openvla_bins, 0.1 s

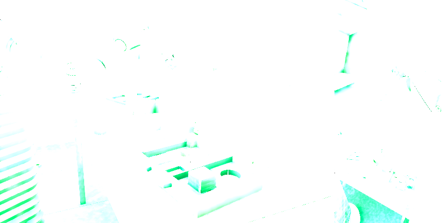R 21 -152 1267, 47 88 3, 45 -27 85, 44, tips 15 7 125, 15 86 126, 6 45 62, -10 42 56, -22 42 51. Base. Camera 495, 2 -95 -31

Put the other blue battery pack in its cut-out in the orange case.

128 128 128 128 128 128 76 128 128 128 128 128 128 128 128 128 128 128 128 128 128 128 131 127 118
